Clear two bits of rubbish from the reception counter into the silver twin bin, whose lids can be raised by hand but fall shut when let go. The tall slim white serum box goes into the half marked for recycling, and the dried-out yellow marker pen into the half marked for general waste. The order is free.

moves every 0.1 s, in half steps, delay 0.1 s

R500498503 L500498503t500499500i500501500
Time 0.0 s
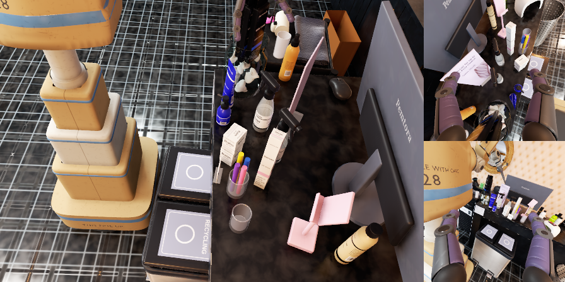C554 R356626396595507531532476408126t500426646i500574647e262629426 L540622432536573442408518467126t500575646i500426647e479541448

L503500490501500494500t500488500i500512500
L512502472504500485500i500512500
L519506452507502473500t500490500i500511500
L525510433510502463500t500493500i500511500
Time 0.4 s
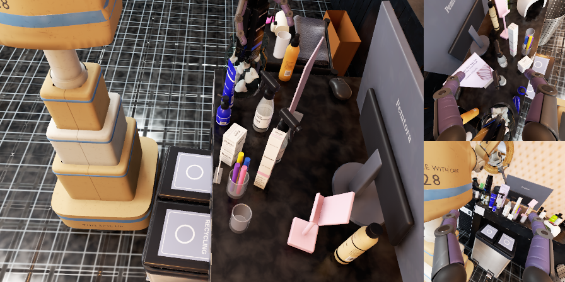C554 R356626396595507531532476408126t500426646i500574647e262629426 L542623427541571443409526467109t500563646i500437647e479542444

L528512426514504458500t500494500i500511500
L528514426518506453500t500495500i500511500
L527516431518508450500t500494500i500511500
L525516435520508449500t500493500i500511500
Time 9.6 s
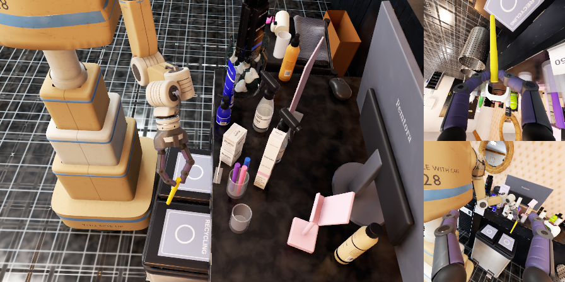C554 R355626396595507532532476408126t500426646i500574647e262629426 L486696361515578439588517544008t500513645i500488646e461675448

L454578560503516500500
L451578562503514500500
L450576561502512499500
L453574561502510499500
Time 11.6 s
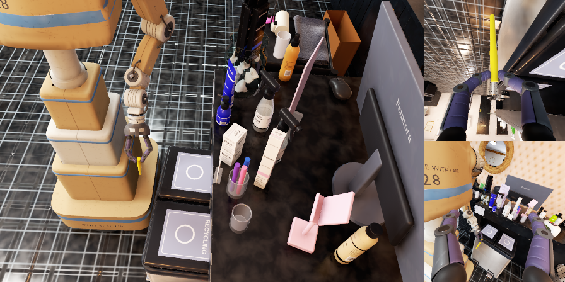C554 R355626396595507531532476408126t500426646i500574647e263629426 L445766422502582442599507513008t500513645i500488646e464671499

hold
hold
L500498500
L502500499
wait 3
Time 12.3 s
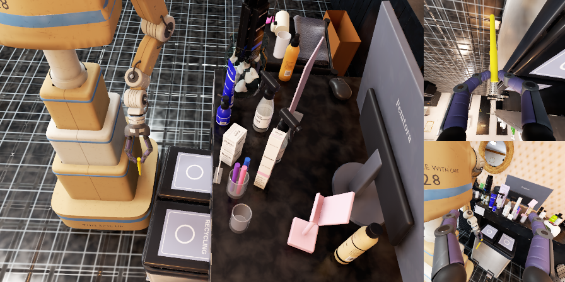C554 R355626396595507531532476408126t500426646i500574647e263629426 L445766421502582442599507513008t500513645i500488646e464671499

L504520502
L507546503
L510570503t500488495i500517493
L513582505
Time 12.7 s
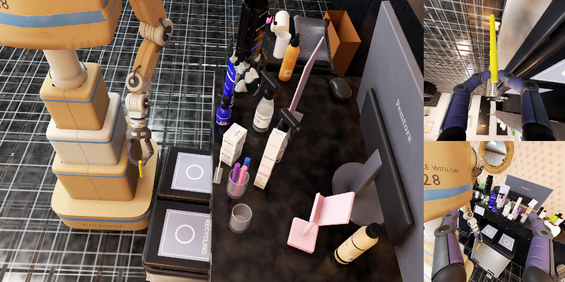C554 R355626396595507531532476408126t500426646i500574647e263629426 L446773421501582442599507513008t500513645i500488646e463673496

L513578505
L515566504
L518546504
L520526503
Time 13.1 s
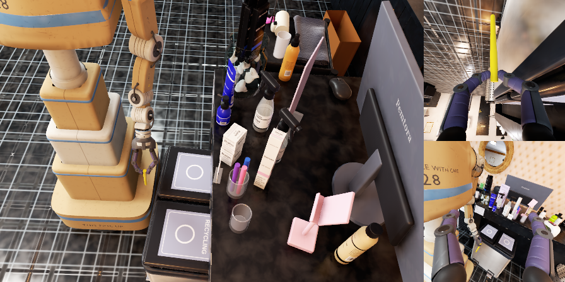C554 R355626396595507531532476408126t500426646i500574647e263629426 L449789421501581441599508513008t500513645i500488646e455678480

L522514504
L526506501
L527500500
L524500500
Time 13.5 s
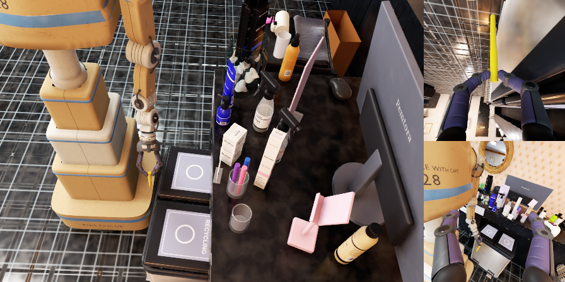C554 R355626396595507531532476408126t500426646i500574647e262629426 L454792421501581442599507513008t500513645i500488646e454679472

L513500501
L512498499
hold
L510498500i500519491
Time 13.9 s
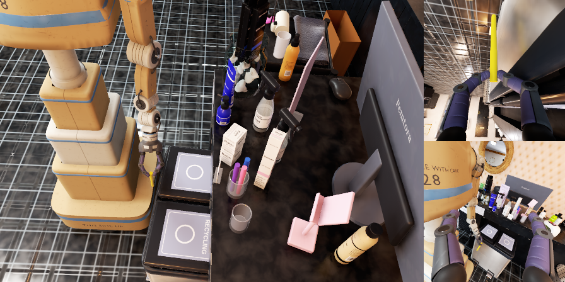C554 R355626396595507531532476408126t500426646i500574647e262629426 L455792421502582442599507513008t500511645i500487647e455678472

hold
L512490499
L513478501
L513466501
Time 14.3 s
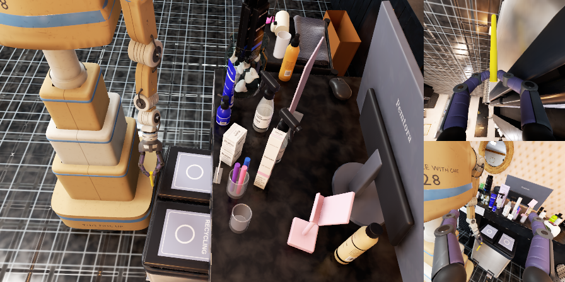C554 R355626396595507532532476408126t500426646i500574647e263629426 L455791421502582442599507514008t500511645i500486647e456678474

L514458500
L517450500
L520442500
L523440498
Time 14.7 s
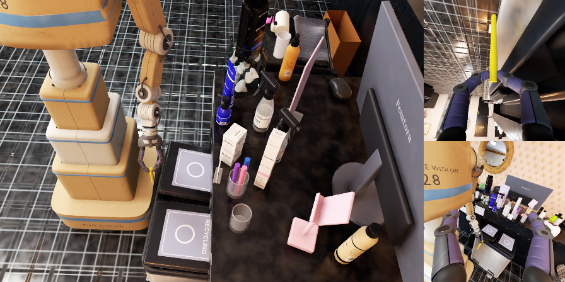C554 R355626396595507531532476408126t500426646i500574647e263629426 L456781421502582443599507514008t500511645i500486647e464676487

L526438499500502503500
L529436499499502506500
L530438498499502508500
L533440498500502510500
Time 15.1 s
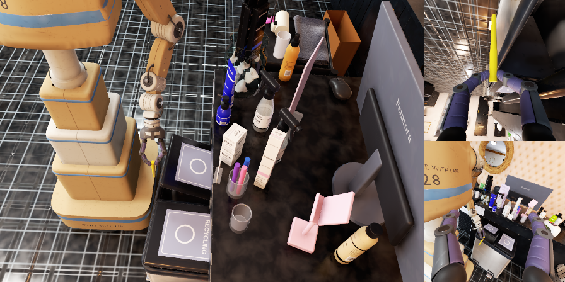C554 R355626396595507532532476408126t500426646i500574647e263629426 L459768421501582443599509514008t500511645i500486647e473670496

L538440498500502510500e554466523
L539442496500502510500
L542446497500502510500
L545448497
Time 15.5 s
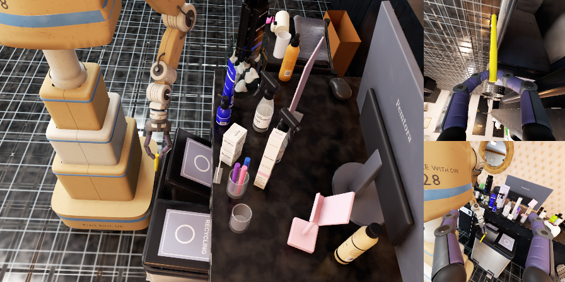C554 R355626396595507532532476408126t500426646i500574647e263629426 L465755420496582444598514514008t500511645i500486647e483664502

L546456496497502500500
L542472497496502488500
L536486496495502476500
L528500497495502472500
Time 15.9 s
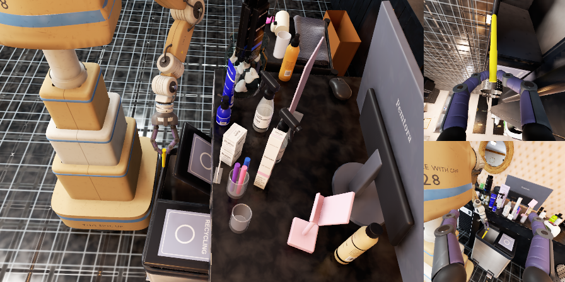C554 R355626396595507532532476408126t500426646i500574647e263629426 L472747419501582443599508514008t500511645i500486647e490658504

L522508496492502471500t500492496
L520510498491502470500
L520510498489502468500
L522508496489502471500
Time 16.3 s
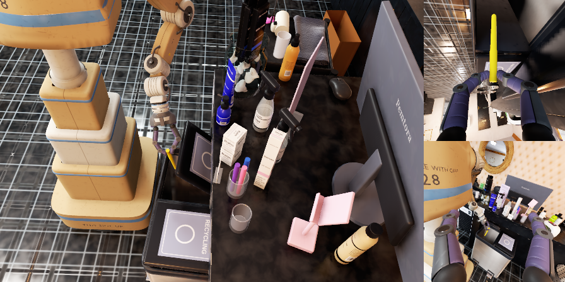C554 R355626396595507532532476408126t500426646i500574647e263629426 L475747419520576439598485513008t500511645i500486647e481662506

L525508497489502471500
L525508497491504470500
L523506498492504471500
L520504498491504474500t500490495
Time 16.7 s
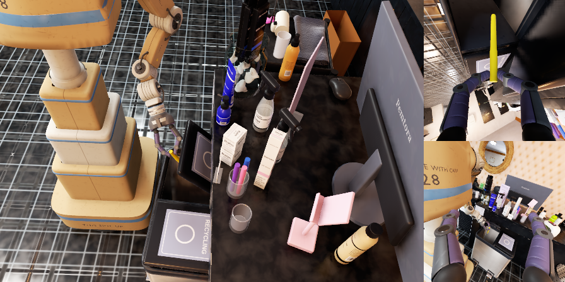C554 R355626396595507531532476408126t500426646i500574647e263629425 L478748418537565434591462513008t500512645i500487646e471667504

L519504499492504479500
L514502500492504481500
L508498501494502485500
hold
